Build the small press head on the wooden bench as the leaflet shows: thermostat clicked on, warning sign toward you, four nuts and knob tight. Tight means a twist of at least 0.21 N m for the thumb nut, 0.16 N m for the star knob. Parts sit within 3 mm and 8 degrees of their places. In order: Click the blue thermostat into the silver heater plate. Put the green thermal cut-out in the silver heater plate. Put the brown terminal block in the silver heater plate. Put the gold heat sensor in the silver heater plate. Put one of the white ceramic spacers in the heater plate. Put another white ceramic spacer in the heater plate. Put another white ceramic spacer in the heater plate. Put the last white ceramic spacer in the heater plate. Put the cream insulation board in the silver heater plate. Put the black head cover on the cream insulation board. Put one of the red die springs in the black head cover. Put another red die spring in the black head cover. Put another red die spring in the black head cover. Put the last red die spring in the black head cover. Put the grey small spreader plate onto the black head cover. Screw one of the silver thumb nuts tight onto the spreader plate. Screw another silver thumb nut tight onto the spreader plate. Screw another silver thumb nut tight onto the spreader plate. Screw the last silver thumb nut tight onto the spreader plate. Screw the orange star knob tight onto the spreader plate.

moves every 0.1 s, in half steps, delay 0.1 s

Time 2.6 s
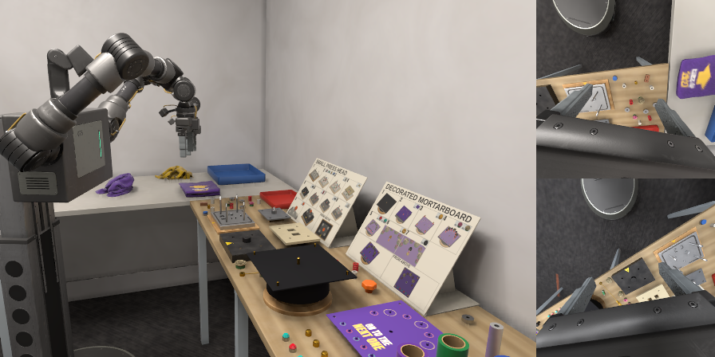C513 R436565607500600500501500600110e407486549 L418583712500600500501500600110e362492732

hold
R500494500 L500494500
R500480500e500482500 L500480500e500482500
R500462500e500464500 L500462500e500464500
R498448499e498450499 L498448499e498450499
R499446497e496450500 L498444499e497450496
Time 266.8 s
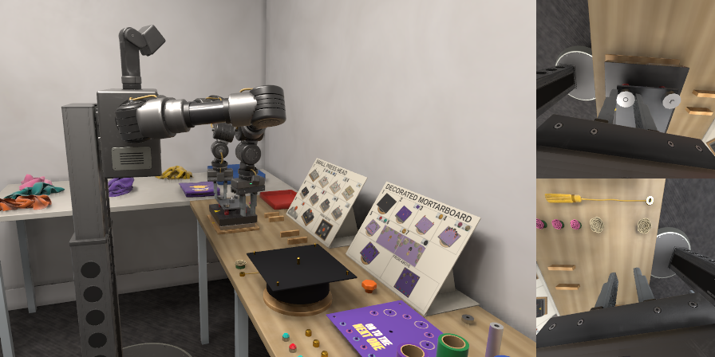C513 R491615590500600500417500444029e507519538 L454629685500600500600500499028e444534738

L500502500500618500500
L500502500500618500500
L500502500500618500500
L500502500500620500500e503494499
L500502500500620500500
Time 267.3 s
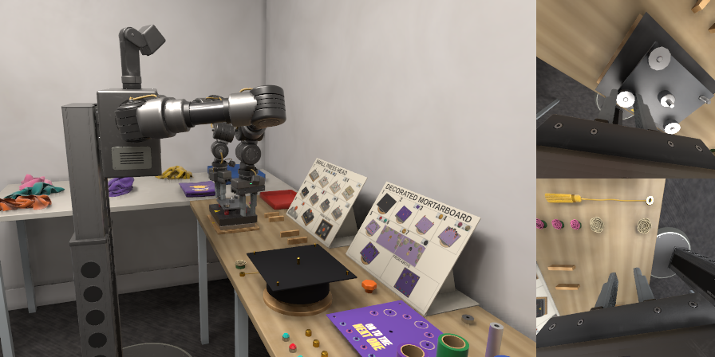C513 R491615590500600500417500444029e507519538 L454629685500600500552500415028e444533738

L500502500500620500500
L500502500500618500500
L500502500500618500500
L500502500500620500500e503496499
L500502500500618500500
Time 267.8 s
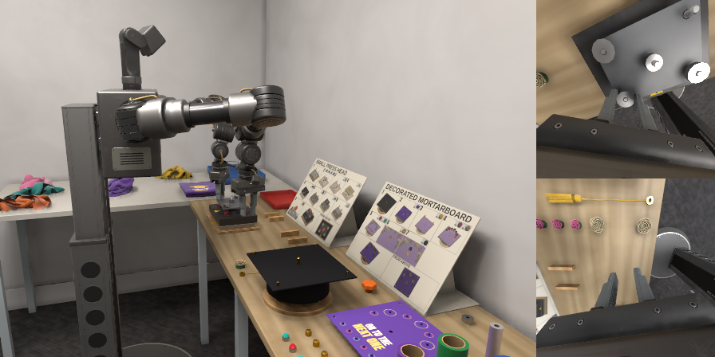C513 R491615590500600500417500444029e507519538 L454629685500600500455500411028e444532738

L500502500500618500500
L501502498500620500500
L501502498500618500500e504494497
L501502498500618500500
L501502498500618500500
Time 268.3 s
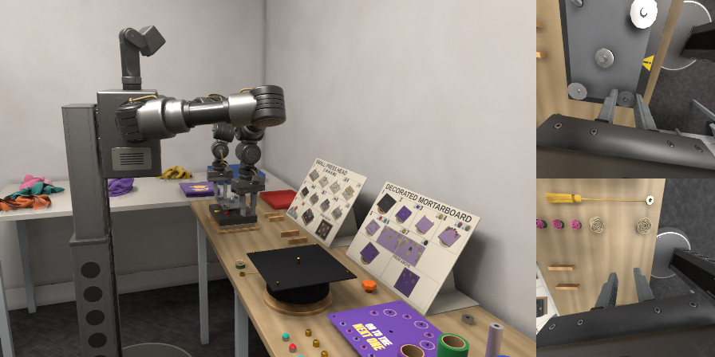C513 R491615590500600500417500444029e507519538 L454629685500600500400500491028e445531737

L501502498500618500500
L498502499500620500500e503498499
L498502499500620500500
L498502499500612500515
L498502499500574500509
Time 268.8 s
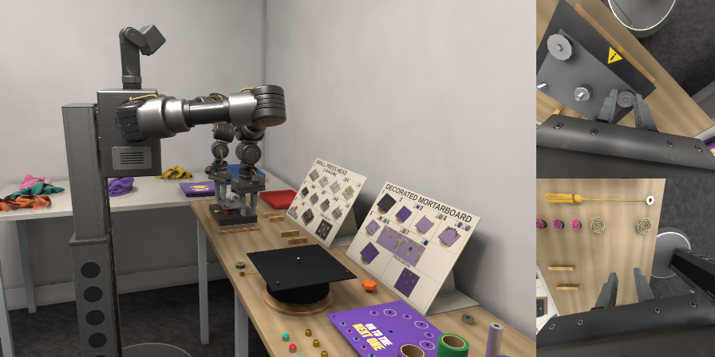C513 R491615590500600500417500444029e507519538 L454629685500600500439500579034e445531737

L500500500500530500500
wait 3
L500500500500500500500
hold
hold
L500500500500454500500
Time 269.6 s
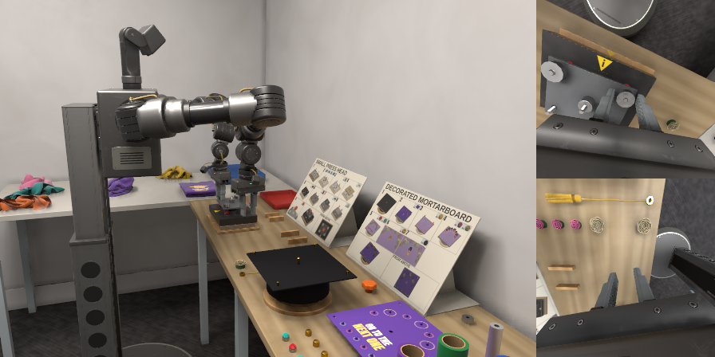C513 R491615590500600500417500444029e507519538 L454629685500600500450500587037e445531737

L500500500500408500500e503498499
L500500500500382500500
L498500499500380500500
L498500499500380500500
L500500500500380500500e499502502
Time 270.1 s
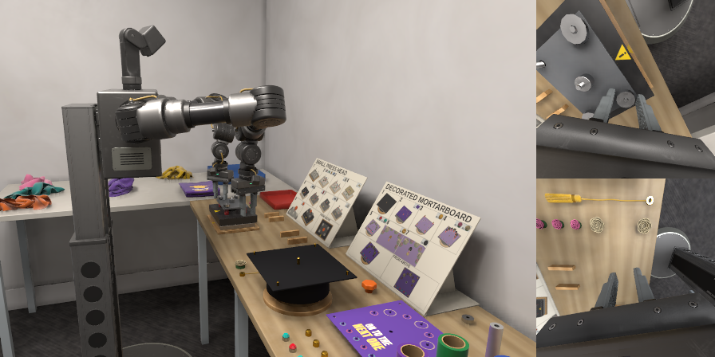C513 R491615590500600500417500444029e507519538 L454629685500600500403500524037e445532737

L500500500500380500500
L501500498500380500500
L500500500500380500500e499500502
L500498500501380498500
L500498500500378500500
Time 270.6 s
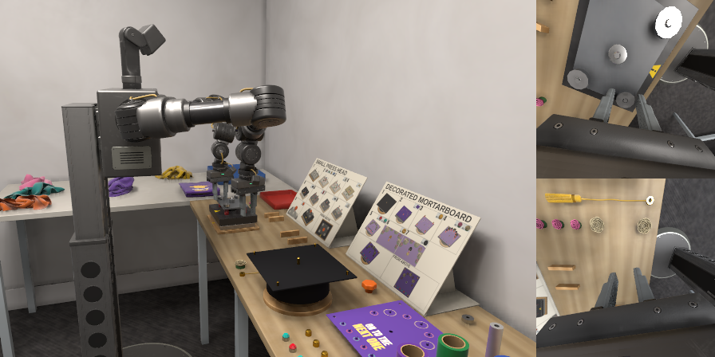C513 R491615590500600500417500444029e507519538 L455629685500600500429500430037e444532738

L501500498500380500500
L500500500500378500500e501500498
L500500500500378500500
L500500500500378500500
L500500500500380500500
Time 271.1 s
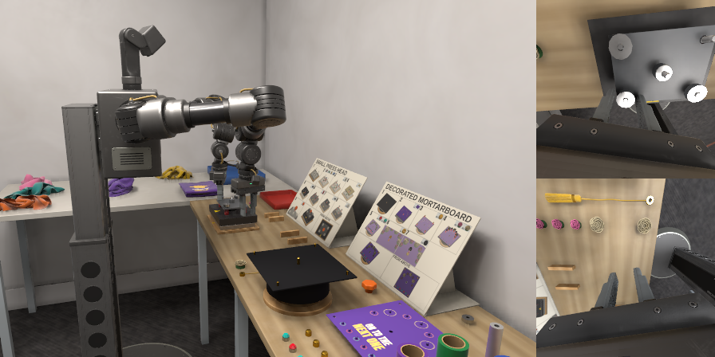C513 R491615590500600500417500444029e507519538 L455629685500600500524500403037e444533738

L498500499500380500500e502500496
L500500500500380500500
L500500500500380500500
L500500500500380500500
L500500500500380500500e502496501
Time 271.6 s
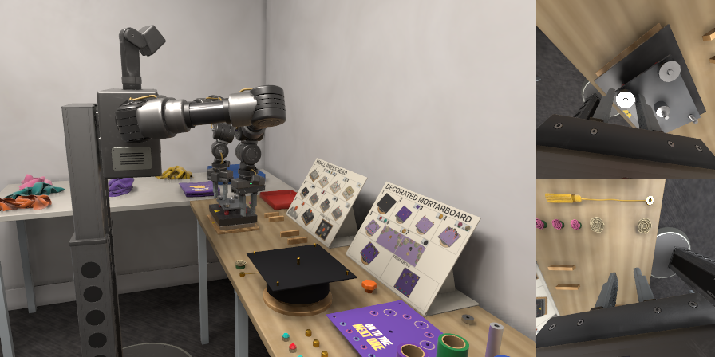C513 R491615590500600500417500444029e507519538 L454629685500600500596500471037e444534738

L500500500500380500500
L500500500500380500500
L498500499499378502500
L498500499499378502500
L500500500500386500463e503496499
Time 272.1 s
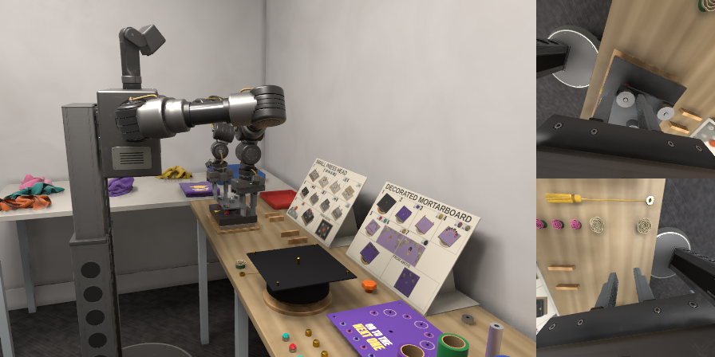C513 R491615590500600500417500444029e507519538 L454629685500600500575500567037e443534738

L500500500500424500500
hold
hold
L500498500500500500500
hold
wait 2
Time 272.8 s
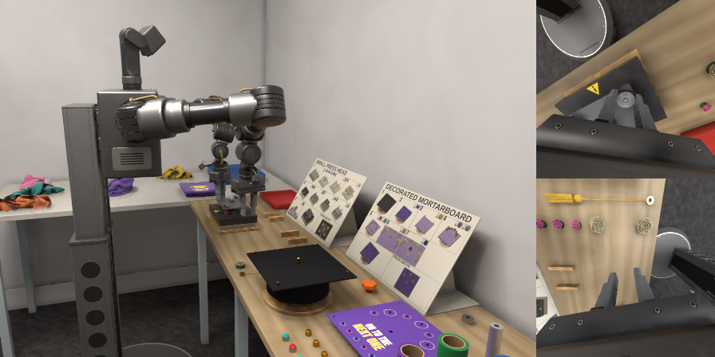C513 R491615590500600500417500444029e507519538 L455629685500600500539500592028e444534738

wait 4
L500498500500546500500
L500498500500592500500
L500498500500620500500
L500498500500620500500
L500498500500620500500e501492498
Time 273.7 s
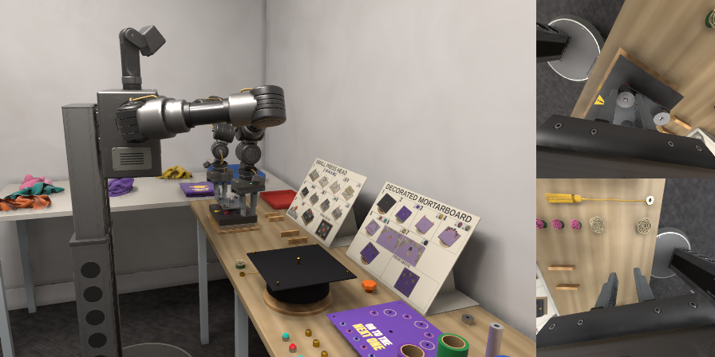C513 R491615590500600500417500444029e507519538 L455629685500600500589500545028e444534738

L500498500500620500500
L500498500500620500500
L500498500500620500500
Re501500498 L500498500500622500500e504494497
L500498500500622500500
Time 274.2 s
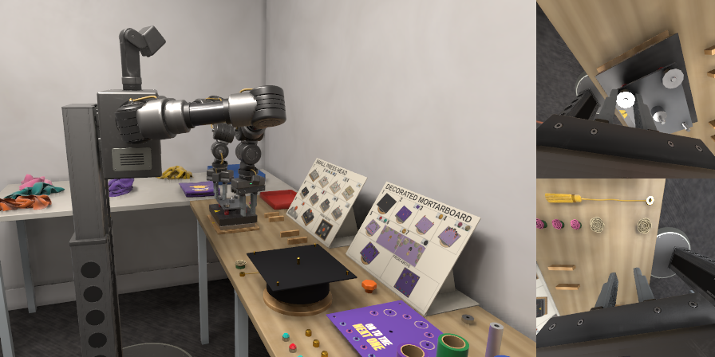C513 R491615590500600500417500444029e507519538 L454629685500600500585500447028e444534738

L500498500500620500500
L500498500500620500500
L503498499500622500500e503494499
L503498499500620500500
L501498498500620500500
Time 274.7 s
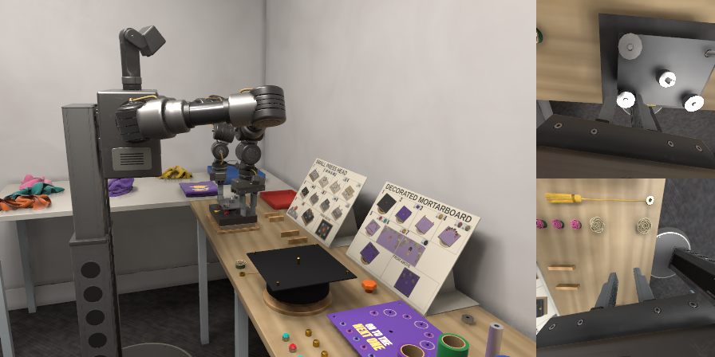C513 R491615590500600500417500444029e507519538 L454629685500600500498500400028e444533738

L501498498500620500500e503494499
L501498498500620500500
L501498498500622500500
L501498498500620500500e503494499
L501498498500622500500
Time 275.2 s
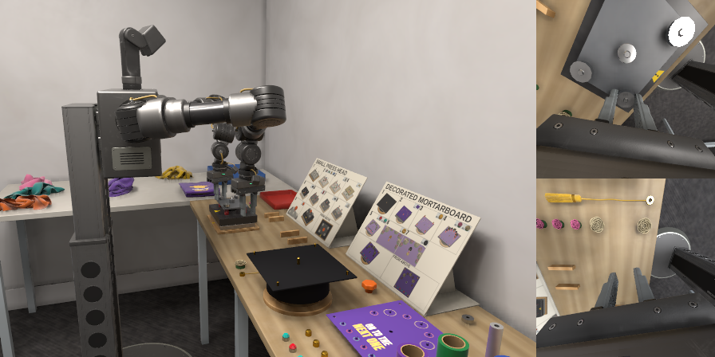C513 R491615590500600500417500444029e507519538 L454629685500600500414500449028e445532737

L501498498500622500500
L501498498500620500500
L501498498500620500500e503494499
L501498498500620500500
L501498498500620500500
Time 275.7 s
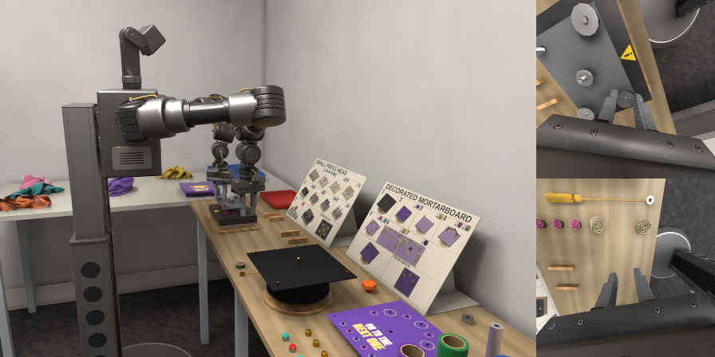C513 R491615590500600500417500444029e507519538 L455629685500600500412500548028e445531737

L501498498500612500515e503496499
L501498498500576500510
hold
hold
hold
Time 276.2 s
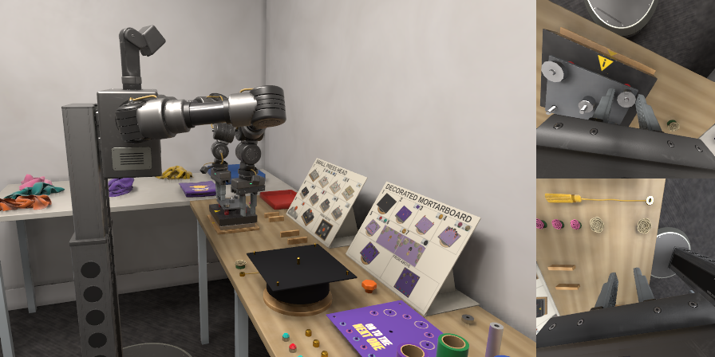C513 R491615590500600500417500444029e507519538 L455629684500600500450500586038e445531737

hold
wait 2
L497500501
hold
hold
L500502500
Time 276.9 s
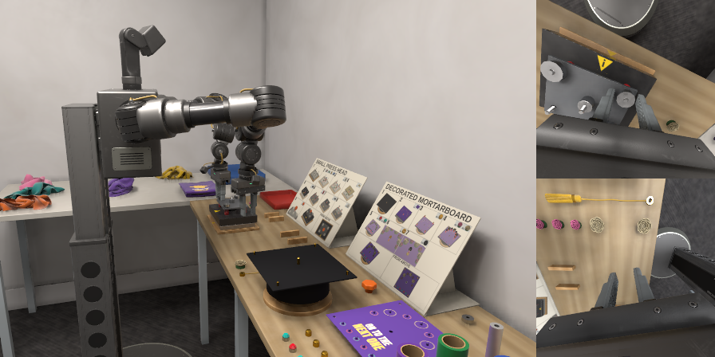C513 R491615590500600500417500444029e507519538 L454629685500600500449500586038e445531737

hold
hold
L500498500500456500500
L500498500500412500500
Re500498500 L500500500500384500500e499500502
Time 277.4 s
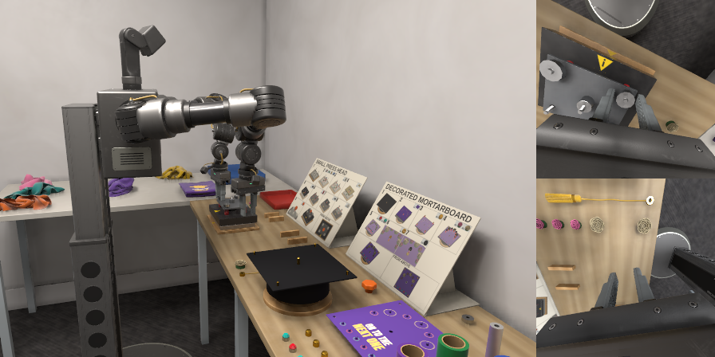C513 R491615590500600500417500444029e507519538 L455629685500600500435500576038e445532737

L500500500500382500500
L500500500500382500500
L498500499500382500500
L498500499500382500500e500502500
L500500500500382500500
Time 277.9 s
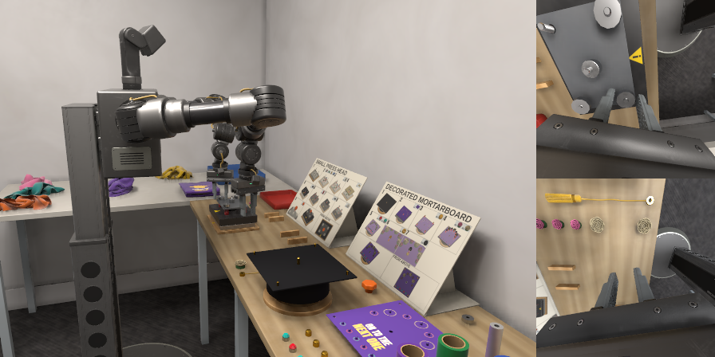C513 R491615590500600500417500444029e507519538 L454630685500600500401500486038e445532737

L500500500500382500500
L500500500500382500500e499500502
L500498500500382500500
L500498500501382498500
L500500500500382500500
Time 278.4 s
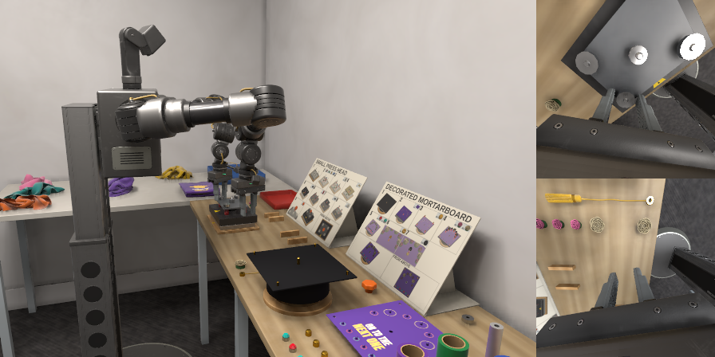C513 R491615590500600500417500444029e507519538 L455629685500600500459500409038e444533738

L500500500500382500500e499502502
L500500500500382500500
L498500499500382500500
L501500498500382500500e503496499
L500500500500382500500
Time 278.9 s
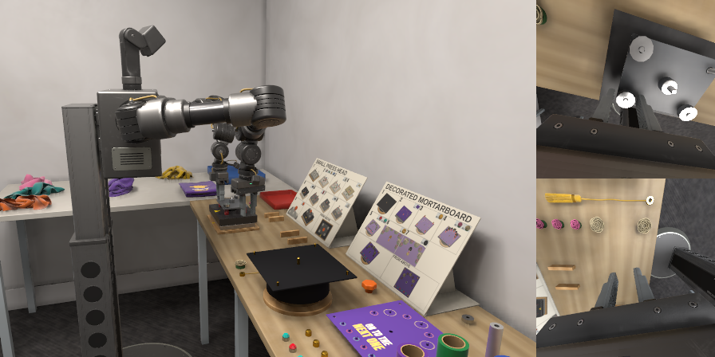C513 R491615590500600500417500444029e507519538 L454629685500600500555500417038e444534738

L500500500500382500500
L498500499500380500500
L500500500500382500500
L500500500500382500500e503500495
L500500500500382500500
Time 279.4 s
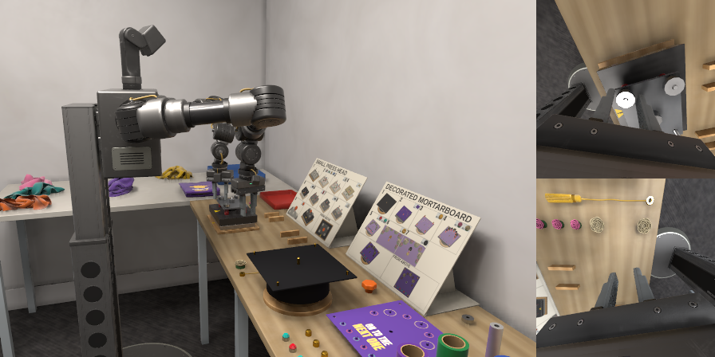C513 R491615590500600500417500444029e507519538 L455630685500600500600500502038e444534738

L500498500500390500462
L500498500499428502500
L498500499499468502500
hold
hold
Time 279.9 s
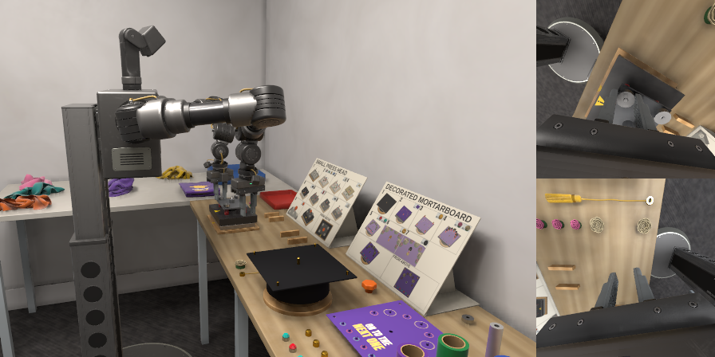C513 R491615590500600500417500444029e507519538 L455629685500600500579500561028e444534738

hold
L500500500500546500500
L500500500500592500500e501494498
L500500500500620500500
L500502500500620500500
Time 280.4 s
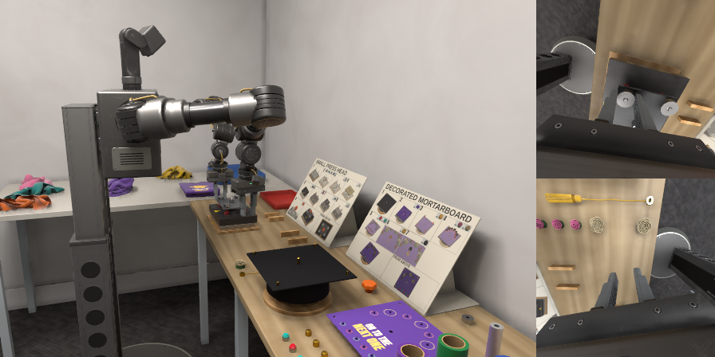C513 R491615590500600500417500444029e507519538 L454629685500600500599500515028e444534738

L500502500500618500500
L500502500500618500500e503494499
L500502500500620500500
L500502500500620500500
L500502500500620500500
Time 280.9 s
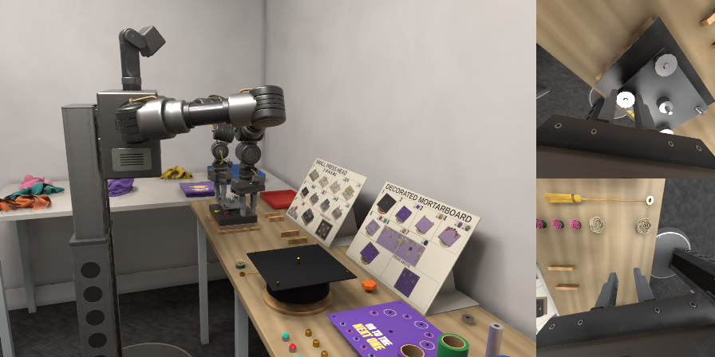C513 R491615590500600500417500444029e507519538 L454629685500600500564500424028e444533738

L500502500500620500500
L500502500500620500500e503494499
L500502500500620500500
L500502500500620500500
L500502500500620500500
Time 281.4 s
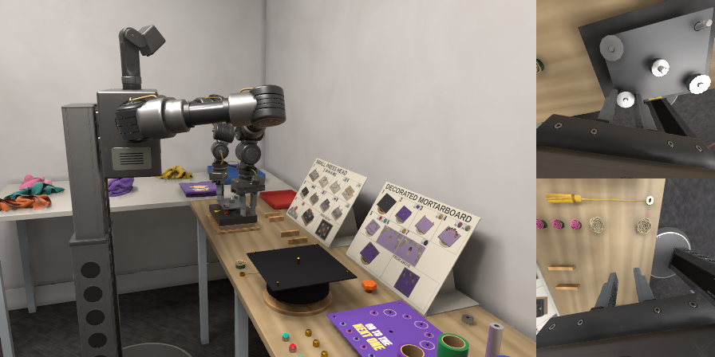C513 R491615590500600500417500444029e507519538 L454629685500600500469500405028e444533738

L500502500500622500500e503496499
L500502500500622500500
L500502500500620500500
L500502500500620500500
L500502500500620500500e503498499
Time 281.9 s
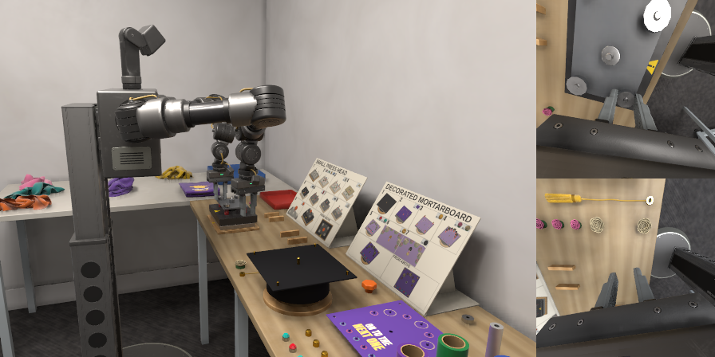C513 R491615590500600500417500444029e507519538 L454630685500600500402500478028e444532737

L500502500500612500500
L500502500500574500500
L500502500500532500500
hold
hold
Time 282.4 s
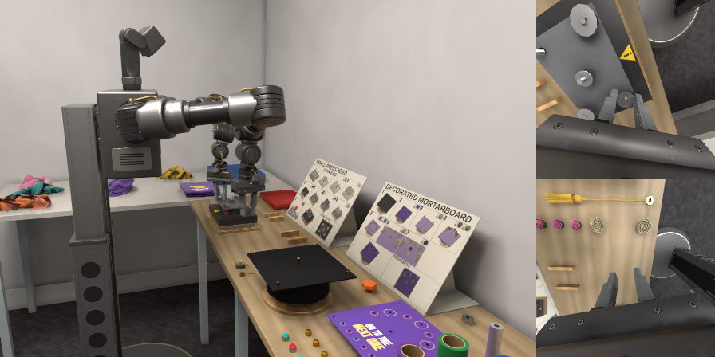C513 R491615590500600500417500444029e507519538 L454630685500600500405500531028e445532737

L500502500500500500515
L500502500500500500510
hold
hold
hold
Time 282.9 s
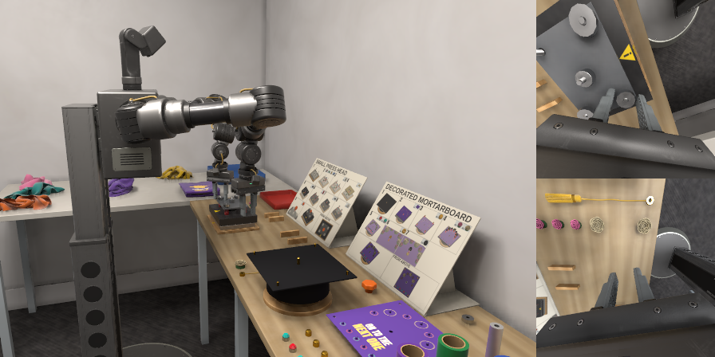C513 R491615590500600500417500444029e507519538 L455630685500600500405500531038e445532737

L498498499
hold
hold
hold
L500500500500470500500
L500500500500442500500
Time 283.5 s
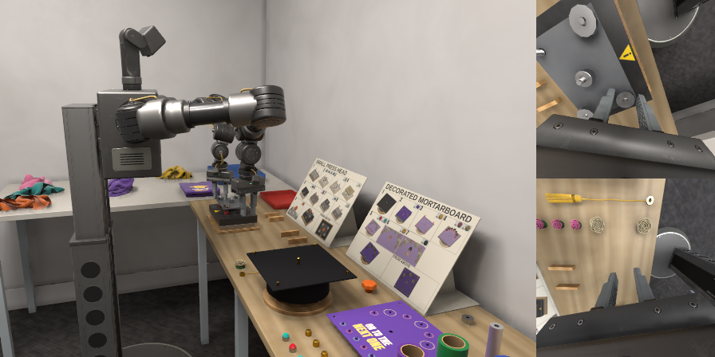C513 R491615590500600500417500444029e507519538 L454630685500600500403500526038e445532737

Re501500498 L500500500500424500500e500498500
L500500500500430500462
L501498498500452500500
hold
L500500500
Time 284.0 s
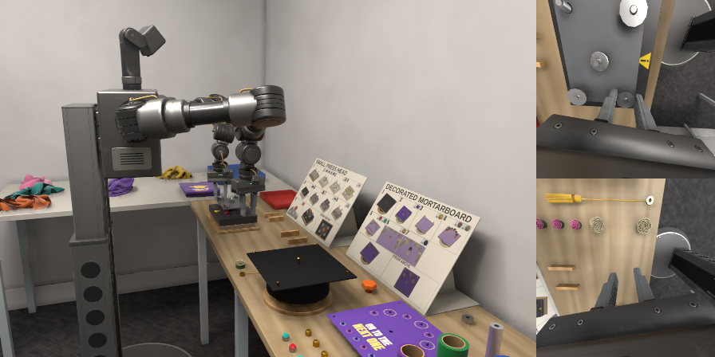C513 R491615590500600500417500444029e507519538 L454630685500600500402500479028e445532737

hold
hold
L500500500500538500500
L500500500500578500500
L500500500500600500500e503496499
L500500500500604500500
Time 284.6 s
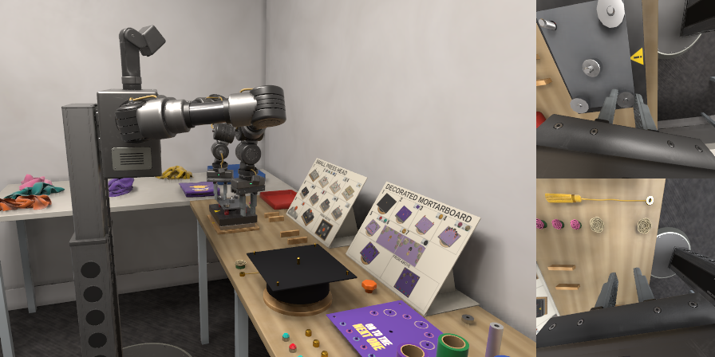C513 R491615590500600500417500444029e507519538 L454630685500600500402500519028e445532737

L500500500500606500500
L500500500500600500500
L500500500500566500500
L500500500500528500500
hold
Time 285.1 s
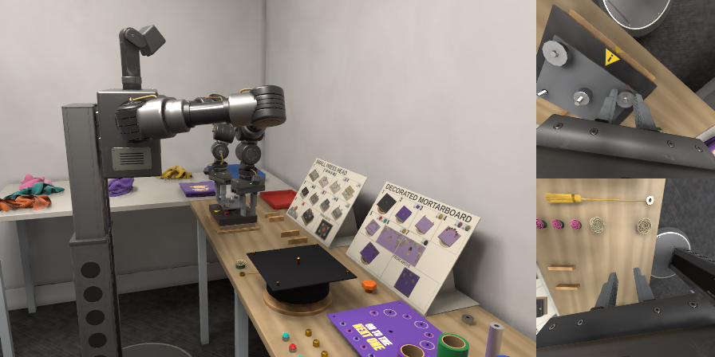C513 R491615590500600500417500444029e507519538 L455630685500600500432500573028e445532737

hold
L498500499500504500514
L498500499500504500511
hold
hold
L500498500500500500500
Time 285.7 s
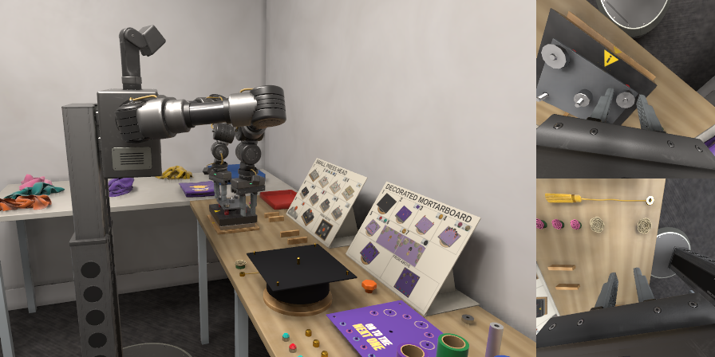C513 R491615590500600500417500444029e507519538 L454630685500600500433500574039e445532737

hold
hold
hold
L500478504500498500500e496476503
L497458514501492498500e489456508
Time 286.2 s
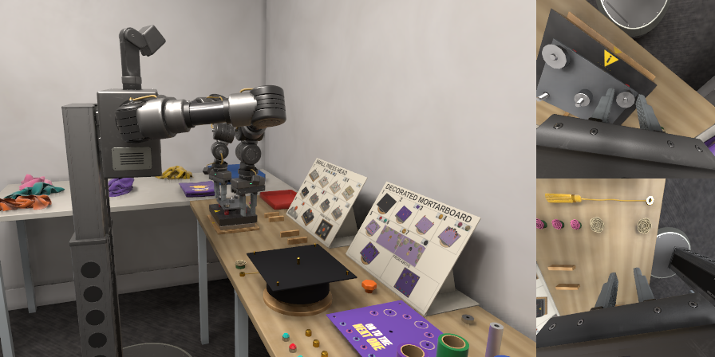C513 R491615590500600500417500444029e507519538 L454629685500600500433500574039e445531737

L492450549504470495500e458454535
L481460589510448494505e430466557
L477470620513430491500e413472564
L474480632515424492500e412474557
L470488634517422493500
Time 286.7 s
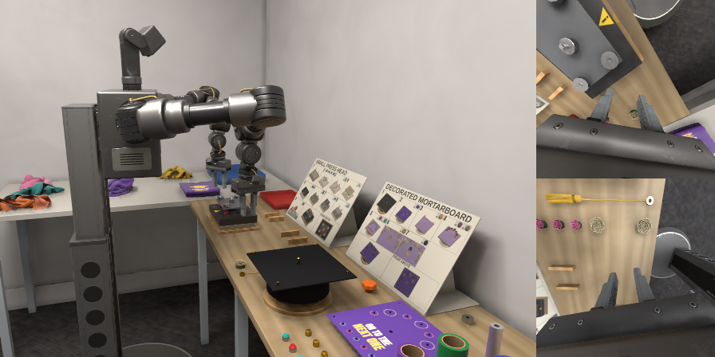C513 R491615590500600500417500444029e507519538 L451619707504600509408500539044e429522749

L472490631520424496500
L473492625519426498500
L473496614517432502500
L478498591513446502500
L485498564510464503500
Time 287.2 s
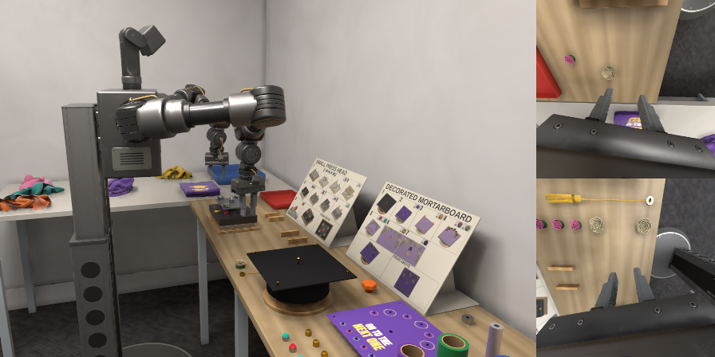C513 R491615590500600500417500444029e507519538 L444618736495597522402500480044e412521758

L493500532506482501500
hold
hold
hold
hold
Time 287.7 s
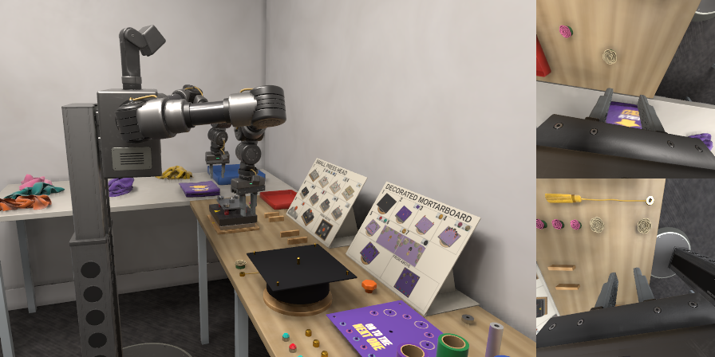C513 R491615590500600500417500444029e507519538 L443618740493597525404500472044e410522758

B500500498
B500500494
B500500486
B500500478
B500500470
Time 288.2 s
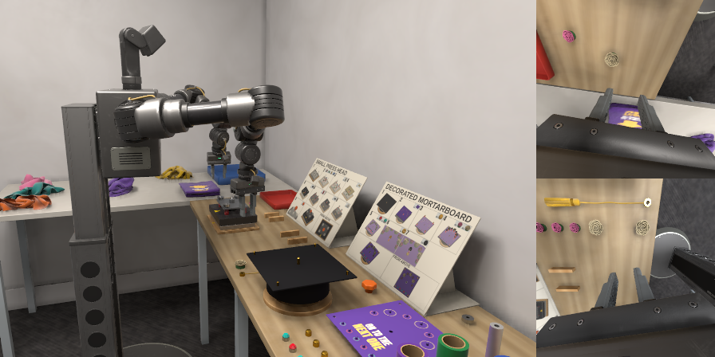C513 R490615586500600500415500447029e505519534 L448618738494597525403500476044e416522757

B500500464
R499500497 L501498498 B500500457
B500500451
R499500497 B500500444
L501500498 B500500438
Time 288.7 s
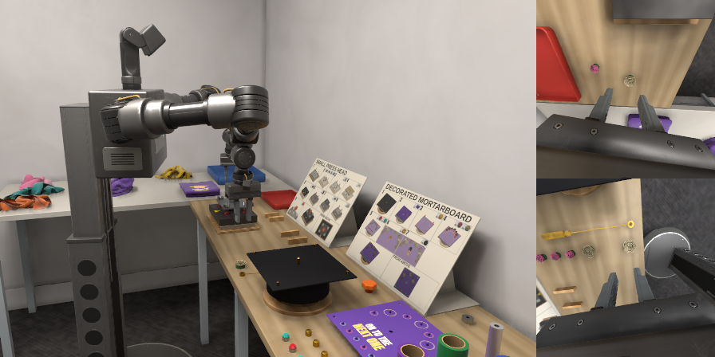C513 R486615569500600500408500461029e493519515 L469618725498597525400500492044e440522749

B500500433
L501500498 B500500428
L501498498 B500500424
B500500420
B500500416
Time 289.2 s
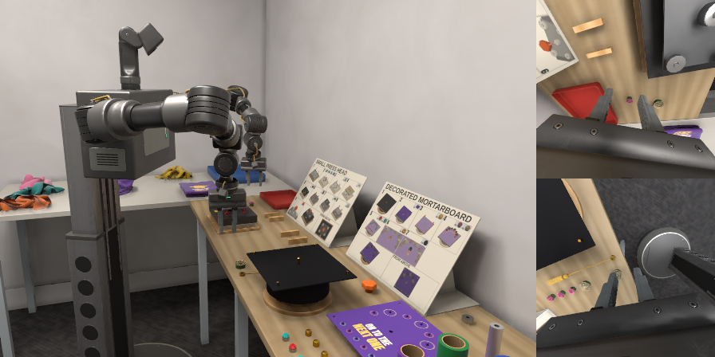C513 R474615542500600500401500486029e466519488 L497618697505597525402500517044e476521728

R499500497 B500500415
B500500414
B500500410
B500500409
B500500410
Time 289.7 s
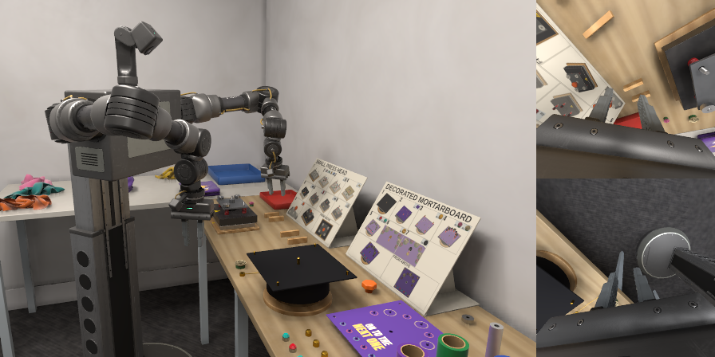C513 R451615516500600500401500517029e427519467 L521618656512597522412500547044e510521693

B500500411
L498500499 B500500413
B500500413
B500500417
B500500420
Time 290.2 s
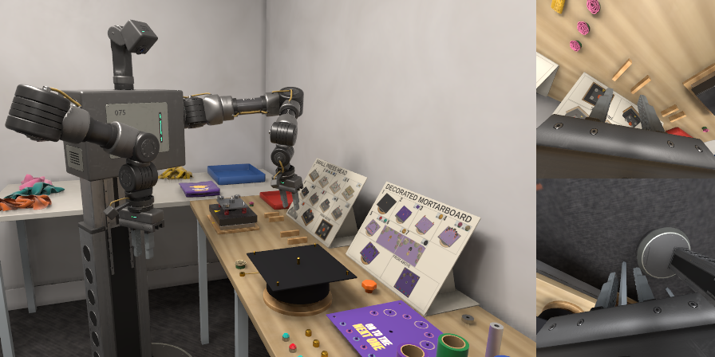C513 R421615498500600500411500546029e383519459 L531618610518597518430500572044e531522648

B500500424
B500500428
B500500434
L501500503 B500500438
B500500444
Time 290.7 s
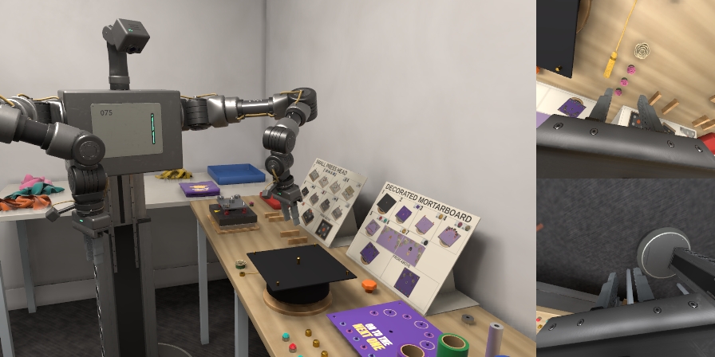C513 R394615491500600500425500567029e348519462 L528618573522597513450500587044e538522609

B500500450
B500500457
R502500501 L501500503 B500500464
B500500471
L501500503 B500500479
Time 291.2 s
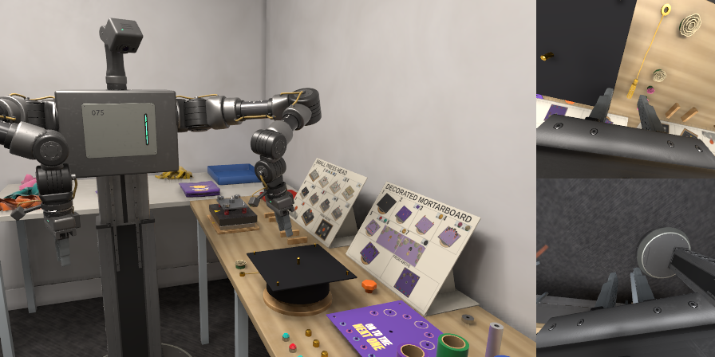C513 R377616490500600500436500577029e328519468 L522618551524597509463500593044e537522586

R502498501 B500500487
L501500503
B505500499
R502500501 B514500500
L501500498 B525500500
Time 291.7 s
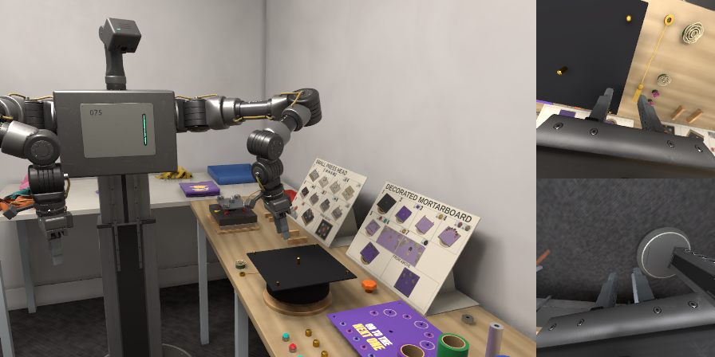C513 R375615489500600500438501578029e325519467 L521617547524597508466501594044e538522580

B535500501
B546500501
B554500501
B561500501
B566500501
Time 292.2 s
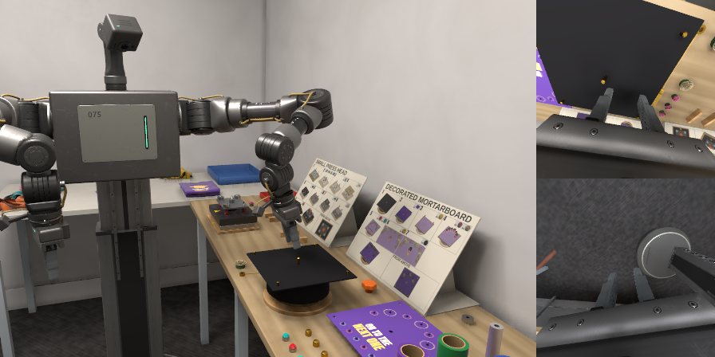C513 R384615466500600500438500578029e334519445 L530618524524597509465500594044e546522559

B571500501
B571500501
B572500501
B571500501
B566500501
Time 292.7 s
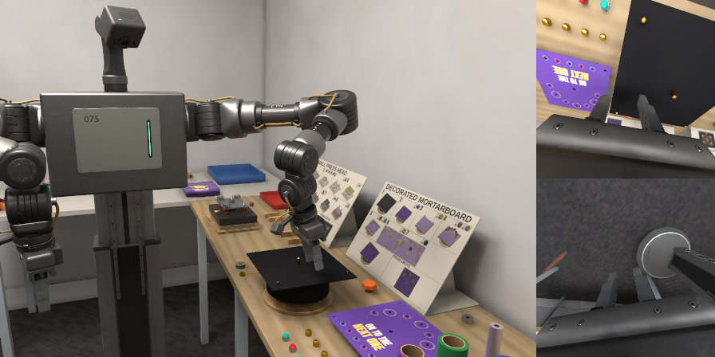C513 R397616431500600500438500578029e347519411 L543618490524597509465500594044e558522525

B561500500
B554500500
B545500500
B535500501
B525500500
